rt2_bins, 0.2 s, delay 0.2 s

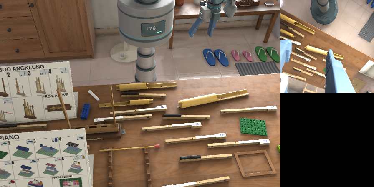R 447 197 1091, 0 0 -100, 0 100 0, 90. Base. Camera 1542 -446 1959, -66 17 -73, 26 96 -1

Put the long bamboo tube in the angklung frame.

0 128 128 112 128 128 128 0 128 128 128
